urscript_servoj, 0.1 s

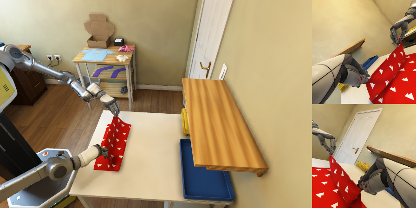R joints 30 51 -51 102 28 -12 39, 687 -159 900, 35 46 -82, 70 45 55, 0, tips 18 48 133, 26 55 136, 6 52 136, -11 47 129. L joints 22 37 -38 106 19 -29 25, 686 137 902, 47 -31 -83, -68 47 -56, 0, tips 19 -54 133, 28 -61 138, 8 -55 138, -11 -52 131. Torso joints 756. Base. Camera 960 -654 1697, 0 76 -65, 100 4 4
servoj([0.5275, 0.8874, -0.8917, 1.7725, 0.4911, -0.2108, 0.6738]) # right
rq_move(255) # right
set_thumb([0.018, 0.048, 0.133]) # right
set_index([0.026, 0.055, 0.136]) # right
set_middle([0.006, 0.052, 0.136]) # right
set_ring([-0.011, 0.047, 0.129]) # right
servoj([0.3816, 0.6544, -0.6559, 1.8521, 0.3299, -0.4995, 0.4407]) # left
rq_move(255) # left
set_thumb([0.019, -0.054, 0.133]) # left
set_index([0.028, -0.061, 0.138]) # left
set_middle([0.008, -0.055, 0.138]) # left
set_ring([-0.011, -0.052, 0.131]) # left
set_torso([0.756])
set_base([0.000, 0.000, 0.0000])

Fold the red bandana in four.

servoj([0.4676, 0.8677, -0.8707, 1.7861, 0.4524, -0.2070, 0.6605]) # right
set_thumb([0.023, 0.083, 0.113]) # right
set_index([0.018, 0.029, 0.123]) # right
set_middle([0.005, 0.038, 0.128]) # right
servoj([0.3237, 0.6392, -0.6500, 1.8617, 0.2929, -0.4709, 0.4289]) # left
set_thumb([0.023, -0.088, 0.112]) # left
set_index([0.019, -0.032, 0.124]) # left
set_middle([0.005, -0.039, 0.128]) # left
set_base([0.000, 0.000, 0.0001])
